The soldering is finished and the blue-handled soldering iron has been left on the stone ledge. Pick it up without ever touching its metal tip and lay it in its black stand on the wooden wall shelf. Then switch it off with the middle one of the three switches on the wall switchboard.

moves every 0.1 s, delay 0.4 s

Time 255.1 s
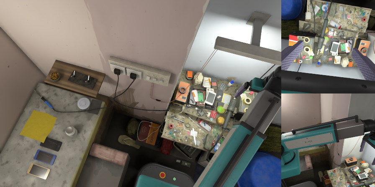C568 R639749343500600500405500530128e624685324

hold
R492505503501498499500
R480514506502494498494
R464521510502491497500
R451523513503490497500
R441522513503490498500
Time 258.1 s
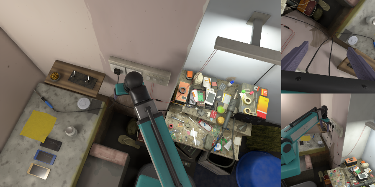C568 R476760353481597516403484482102e499697320

R432498510512492506496
R431497510513491506500
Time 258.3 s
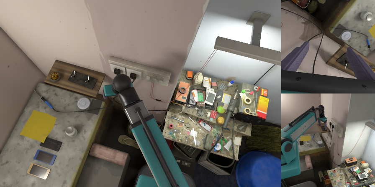C568 R461760354478595521405483475098e489698318

R431496510513491506500
R431495509513491506500
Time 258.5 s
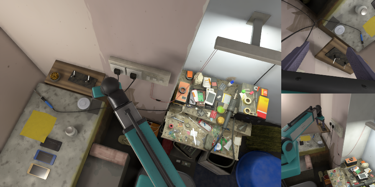C568 R447759356473592528407482468098e480699316

R432495510514491506496
R432494509514491506500
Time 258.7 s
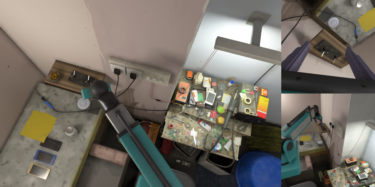C568 R432759358468588534410482461094e470701315

R432493509514491506497
R431492509514491505500
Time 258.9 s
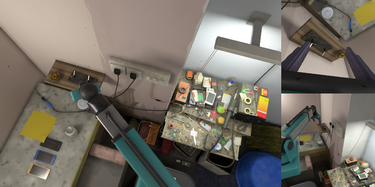C568 R418758360462584539413482454094e461703314

R431493509513492505500
R431493509513492505500
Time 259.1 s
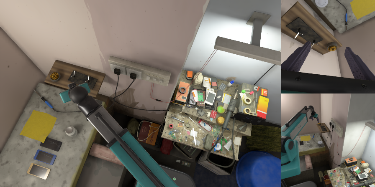C568 R403757361456578544417484447090e452705313

R432493510513492504495
R434494510512493503500
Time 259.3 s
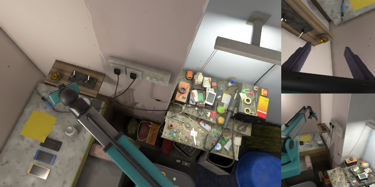C568 R389756363451572549421487440087e442707312

R435495511511493503500
R445496510509494502500
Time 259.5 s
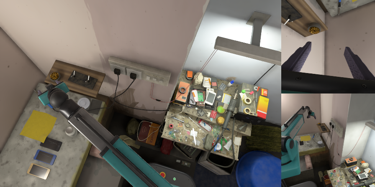C568 R374754364446566552425490435087e431710312

R459498509506496501500
R476499507504498501500
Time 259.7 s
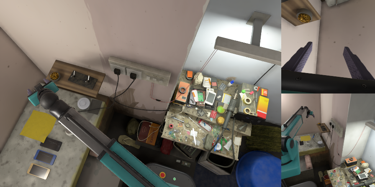C568 R360753366442561554429494430082e421712313

R491500504502499501497
R499500502501500501497
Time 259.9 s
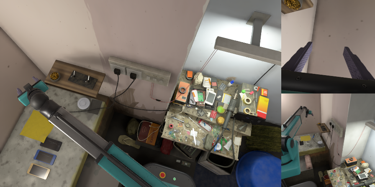C568 R347752368439556556432498427082e411714314

R501499501500500500497
hold
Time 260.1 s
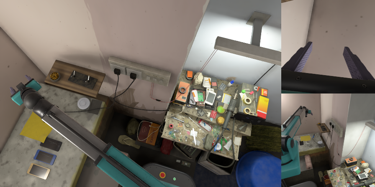C568 R342752369438554556433500426082e406715316

R500500501500500500497
hold
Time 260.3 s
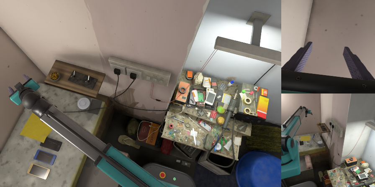C568 R341752369437554556433500426082e406715316

hold
hold
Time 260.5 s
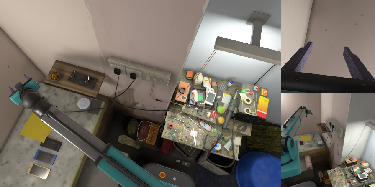C568 R341752369437554556433500425079e406715316

R501500500
R501503500e501503500
